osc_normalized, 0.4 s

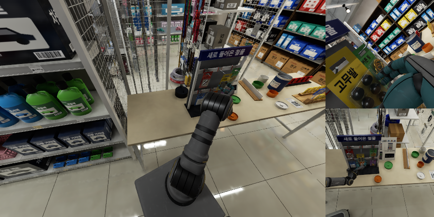R 387 -547 308, 97 -24 7, -24 -97 0, 55, tips 13 4 104, 18 71 105, 4 72 105. Base. Camera 10 121 765, 61 -32 -73, -46 -89 0

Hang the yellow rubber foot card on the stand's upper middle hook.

[0.178, -0.076, 0.001, 0.006, 0.010, 0.001, 0.02, 0.000, 0.000, 0.000, 0.000, 0.000, 0.000, 0.000, 0.000, 0.000, 0.000, 0.000, 0.000]
